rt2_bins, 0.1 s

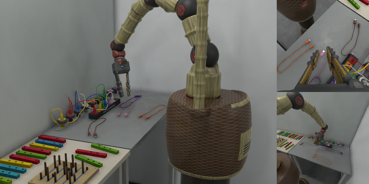R 545 -104 139, -34 26 -90, 59 81 1, 29. Base. Camera -595 1581 734, 51 -81 -28, -85 -53 0

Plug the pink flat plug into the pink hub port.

0 124 127 128 125 119 161 199 128 128 128
